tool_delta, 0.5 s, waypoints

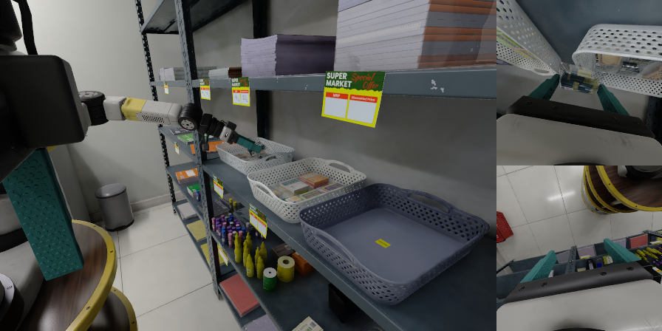R -121 124 95, 0 100 0, -49 0 87, 110. L 11 257 901, 85 50 17, -22 5 97, 88. Camera 380, -2 35 94, 100 5 0

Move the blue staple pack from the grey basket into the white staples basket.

L539608503489523496495
